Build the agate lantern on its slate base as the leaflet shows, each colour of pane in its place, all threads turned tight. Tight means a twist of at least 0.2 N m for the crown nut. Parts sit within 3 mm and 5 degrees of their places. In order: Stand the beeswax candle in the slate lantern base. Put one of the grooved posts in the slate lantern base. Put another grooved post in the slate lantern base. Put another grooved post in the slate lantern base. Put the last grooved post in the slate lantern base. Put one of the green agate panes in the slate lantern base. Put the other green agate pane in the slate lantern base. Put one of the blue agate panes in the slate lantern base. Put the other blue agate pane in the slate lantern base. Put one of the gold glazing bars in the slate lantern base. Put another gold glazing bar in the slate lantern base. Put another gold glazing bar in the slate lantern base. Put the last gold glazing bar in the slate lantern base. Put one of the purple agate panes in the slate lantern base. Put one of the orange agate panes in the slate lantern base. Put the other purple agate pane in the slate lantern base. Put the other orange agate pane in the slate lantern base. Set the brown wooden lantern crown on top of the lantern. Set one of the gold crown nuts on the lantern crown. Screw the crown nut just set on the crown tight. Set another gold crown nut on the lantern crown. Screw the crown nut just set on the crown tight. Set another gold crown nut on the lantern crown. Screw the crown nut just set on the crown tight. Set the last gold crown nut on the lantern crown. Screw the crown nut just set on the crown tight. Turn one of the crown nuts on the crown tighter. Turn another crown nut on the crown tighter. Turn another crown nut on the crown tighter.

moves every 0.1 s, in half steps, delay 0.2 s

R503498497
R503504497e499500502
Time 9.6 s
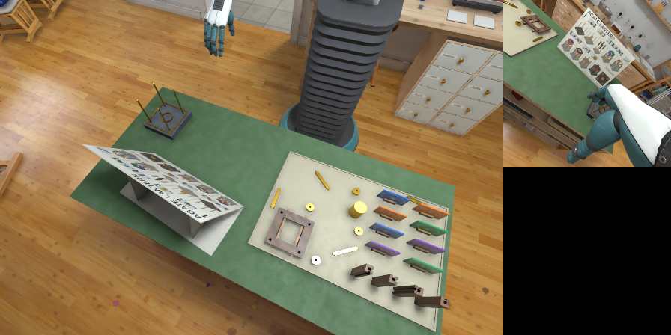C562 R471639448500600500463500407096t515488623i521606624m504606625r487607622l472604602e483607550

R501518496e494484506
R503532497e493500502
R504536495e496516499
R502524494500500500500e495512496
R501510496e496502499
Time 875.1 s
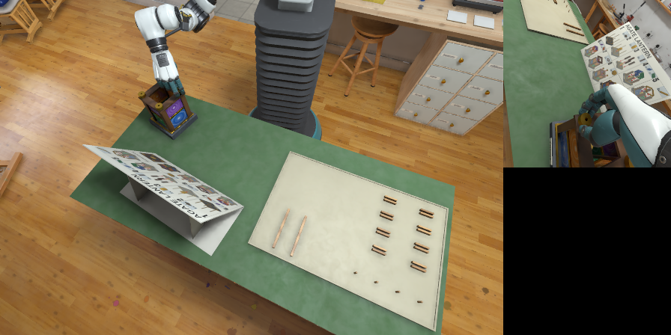C562 R426664419501600500527500404015t511532623i525560625m507563625r490540559l479540554e435651510

R500496500501538502500t513534485i496484493m499482492r500501499l500501498
R500496500501538502500t514534485m499482491
R498496499501530502500t516533485m498481491r500501499l500501499
R498496501502520501500t518534485r499501499
R498494501500514500500
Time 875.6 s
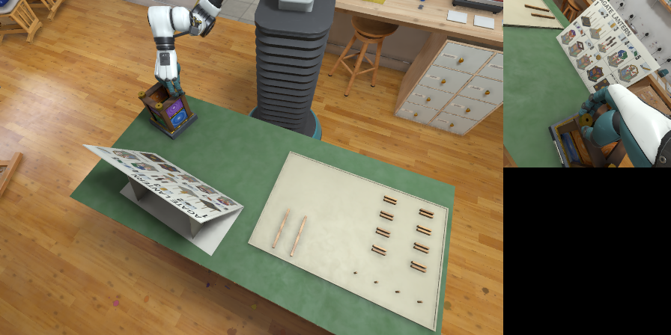C562 R426664419501600500494500400013t507532623i525558625m508563625r490541557l478541551e441657509

R498494501499514502500t520534484r500501500
R502498501500496500500
Rt521534484i495484493
hold
hold
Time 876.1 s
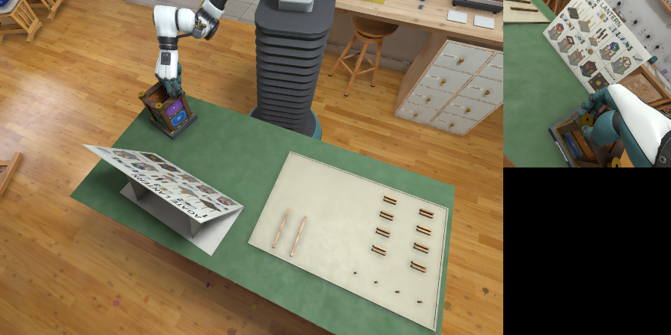C562 R427664419501600500485500401013t507533623i525558625m505563625r490543556l478542551e443659509

hold
Rt512520493i497490496m500489495
Rt501502500i500499500m500499500
Rt500498500i500502500m500502500
Rt500496500i500504500m500504500
Rt502491500i501511500m500509500r500499502l500499501
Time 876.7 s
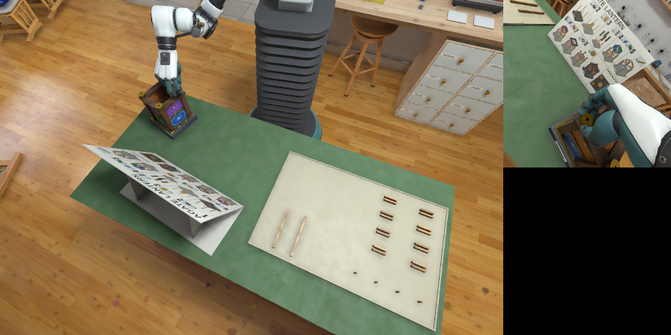C562 R426664419501600500487500401015t509531623i526558625m505564625r490543556l478542551e442658509

Rt505489501i499514500m501512500l500499504
Rt505493501i498511500m502512500r500498506l500499503
Rt504498500i498504500m502509499r500499504l501499505
Rt502501500m502505500
Rm501501500r500500502l500500503
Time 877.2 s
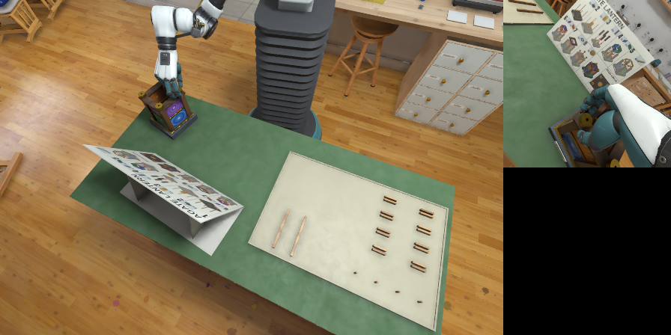C562 R426664419501600500487500401039t513520624i525573625m505575625r490541559l478541554e443658509

Rm500494500l500500502
Rm499493500r500500502
Rm499493500r500500502
Ri499500500m500497501l500500501
R502496501r500500502
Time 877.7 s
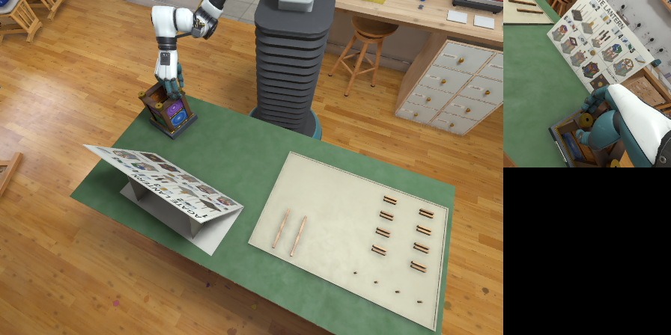C562 R426664419501600500487500401038t514521624i524573625m507575625r490541563l478540558e443658509

R502482501t501502500i499499500l501499501
R502454501t501501500i500499500
R490432486499498502500
R464432455499490502500
R443458428502482501500
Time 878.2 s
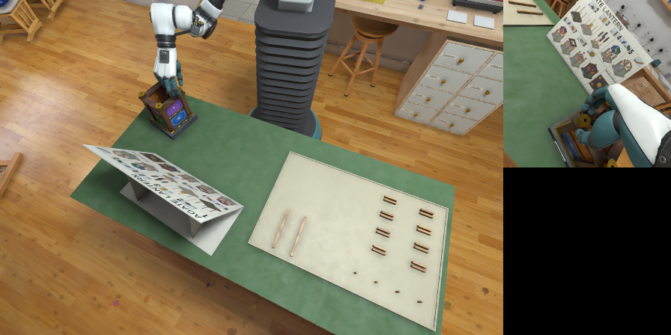C562 R426661419502600500487500401035t515522624i523572625m507572626r490541566l479539559e441657507

R432494414501478502500
R445528429499480502500
R469548459
R489548488497496503500
R499540502
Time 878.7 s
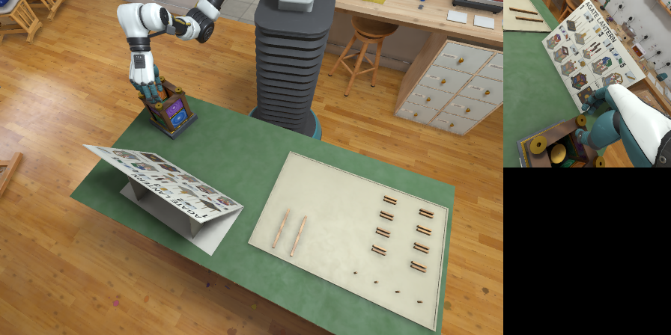C562 R413655402501600501501501400035t515522624i524572625m507572626r490541566l479539559e442646486

R501524502
R504510501
hold
hold
hold
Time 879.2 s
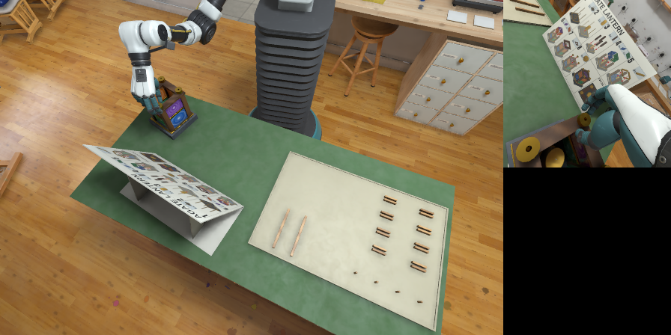C562 R411664400500600500503500400035t515522624i524572625m507572626r490541566l479539559e444649487

hold
hold
hold
R503496503
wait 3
R502496501t500504500i500496500m500494499
hold
Rt500504500i500496500m500494500
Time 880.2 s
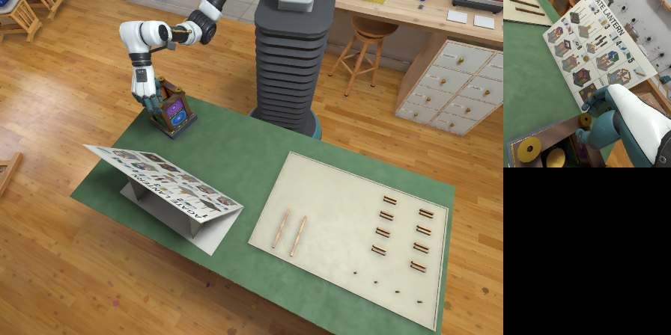C562 R411664400500600500503500400035t515522624i524572625m507572626r490541566l479539559e444649487

Rt500504500i500496500m500496500
Rt500504500i500496500m500496500
Rt500504500i500496500m500495500
Rt500504500i500496500m499500500
Rt500501500i500500499m500499500
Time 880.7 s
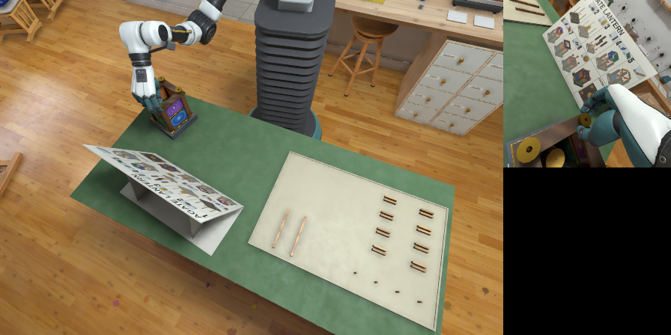C562 R411664400500600500503500400022t515528624i524565625m507565625r490541566l479539559e444649487

Rt501514496i499494498m499493497r500500499l500500499
Rt502524491i498489496m500487494r500500497l500500497
R502496501500502500500t502525490
R502496501500512500500i498488497m500487495r500500497
R504494501500522500500t502523491r500500497l501501498
R504494501500528500500l501501498
R504496501500530500500i498488496r499500497l501501498
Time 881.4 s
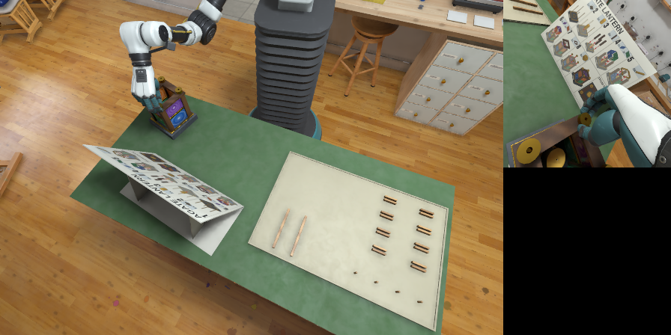C562 R411664400500600500500500400017t515531624i524563625m507563625r491541563l479539557e444649487

R502496501500528500500t504524491r499500497l500500498
R502496501500528500500
R504496501502528501500r500501497l500500498
R504496501502528501500
R502496501500528500500
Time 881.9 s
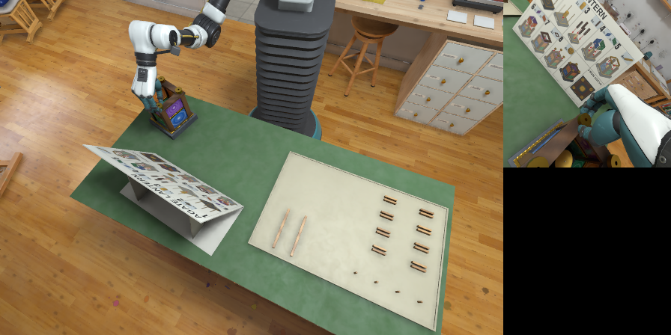C562 R411664400500600500474500403017t514531624i523563625m507563625r490540559l479540553e449652486

R502496501499528502500t506528489i498487495m498486493r500501499l500501499
R504496501499528502500t507531487i498486495m498484492
R502496501500528500500t508534484i498484494m498483491r500501499
R502494501502530501500r500501499l500501499
R502494501502530501500m500484493
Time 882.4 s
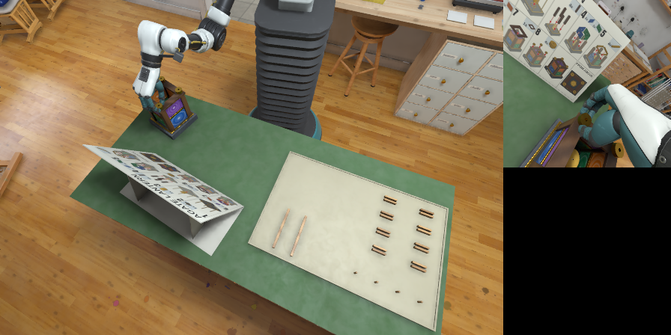C562 R411664400500600500450500413016t513531624i524562625m506562625r490542557l478541551e454655483

R504494501500528500500m501485493
R502494501500528500500
R502496501500528500500
R504494501500528500500
R502494501500522500500
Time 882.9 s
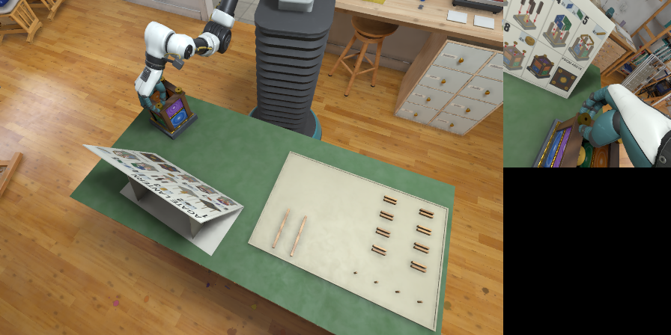C562 R411664400500600500429500429015t512531623i525562625m505561625r490543556l478542551e460655479

R502496501502514501500t511533485i496484494m500483492
R502494501501510502500
R502494501500510500500
R502496501500510500500
R502496501500510500500
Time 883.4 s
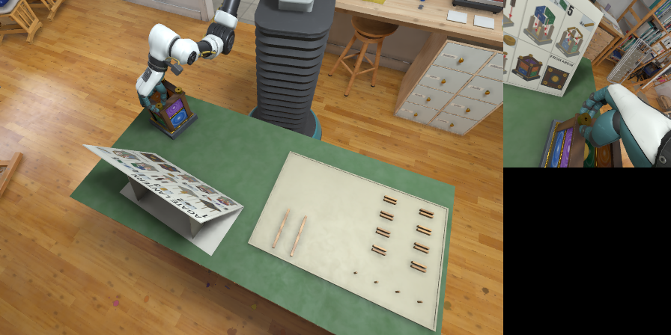C562 R411664400500600500418500442015t511532623i524562625m505562625r490543556l478542551e463654476

R502494501500510500500t513534484
R502494501500510500500
R502496501500512500500
R504496501500512500500
R504494501500510500500
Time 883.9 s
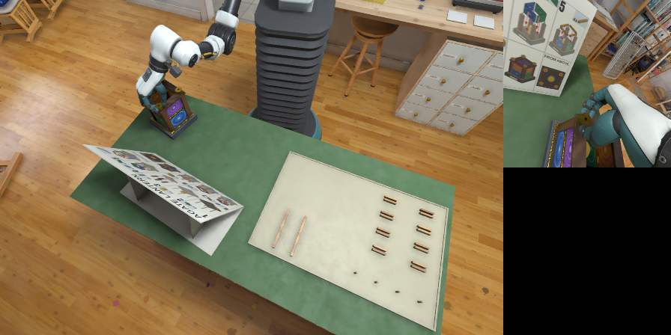C562 R411664400500600500414500449015t512531623i524562625m506562625r490543556l478542551e464654475

R502494501500510500500t514534484i497483493
R502496501500512500500
R502496501500512500500
R502494499500510500500
R502494499500510500500
